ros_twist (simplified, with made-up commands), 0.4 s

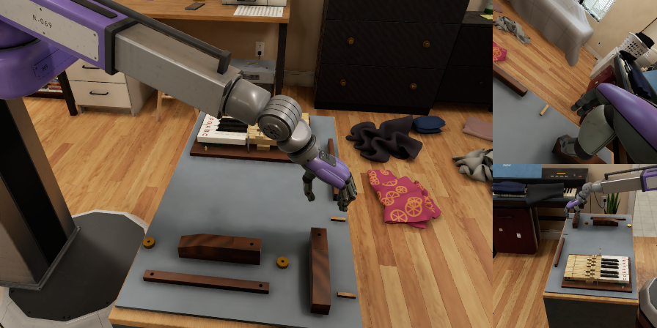R 804 -162 126, 1 1 -100, 100 0 1, 47, tips 15 17 122, 21 79 123, 4 79 123, -12 79 119, -28 80 106. Base. Camera 699 -758 663, -9 79 -61, 99 12 0

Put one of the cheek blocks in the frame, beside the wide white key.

twist: {linear: {x: -0.015, y: -0.214, z: -0.050}, angular: {x: 0.00, y: 0.01, z: -0.01}}
gripper: {position: 0.047}
thumb: {thumb_x: 0.000, thumb_y: 0.000, thumb_z: 0.000}
index: {index_x: 0.000, index_y: 0.000, index_z: 0.000}
middle: {middle_x: 0.000, middle_y: 0.000, middle_z: 0.000}
ring: {ring_x: 0.000, ring_y: 0.000, ring_z: 0.000}
little: {little_x: 0.000, little_y: 0.000, little_z: 0.000}
cmd_vel: {linear: {x: 0.000, y: 0.000}, angular: {z: 0.000}}
